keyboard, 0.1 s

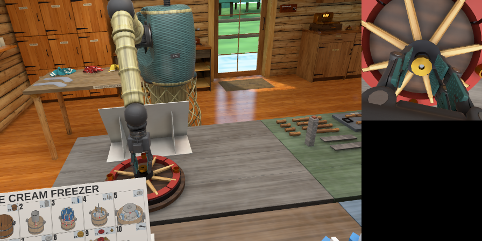R -185 606 861, 0 100 0, 100 0 0, 44. Base. Camera 696, -2 43 90, 100 5 0

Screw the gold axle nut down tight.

> d1 q12
